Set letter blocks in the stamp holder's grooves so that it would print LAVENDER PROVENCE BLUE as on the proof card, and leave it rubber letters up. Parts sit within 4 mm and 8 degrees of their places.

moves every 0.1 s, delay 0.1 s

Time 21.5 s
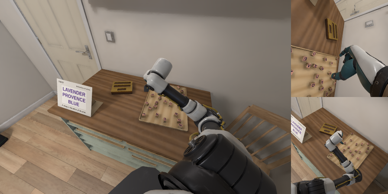C545 R511603383536587534427504568045t515505625i515587626m506544574r490540566l478539559e569600314 E460542

R536521543497502498500t500511500i500488500
R538521541498501499500t500509500i500493500
R541523539499501499500t500508500i500495500
R542526537t500500499i500496499
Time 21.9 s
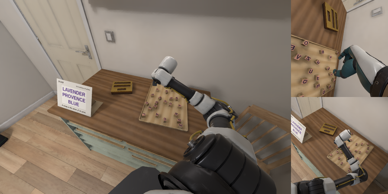C545 R525611399540587528429510570025t515518625i515573626m506544574r490540566l478539559e576591315 E460542

R542527533501500500500t500506498i500489498m500500498r500501498l501500499
R543528531502499500500t500503500i500497500m501500500r500501500l501500500
R545528530503498501500t501509499i501494499m500500499r500500499l500500499
R546529529504498502500t500500501i500502500m500500501r500500501l500500501
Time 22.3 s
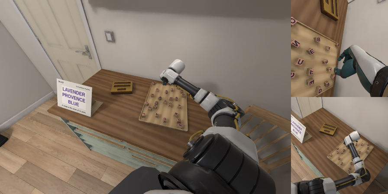C545 R541622412540588528430510570015t515524624i516565624m506543573r490541565l479539559e579587314 E460542

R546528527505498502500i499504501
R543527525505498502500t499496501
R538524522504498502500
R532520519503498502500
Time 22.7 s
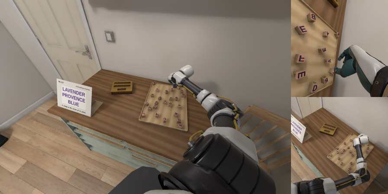C545 R559633424537587533428504569017t515525625i515569625m506543574r490541566l479539560e577589314 E460542

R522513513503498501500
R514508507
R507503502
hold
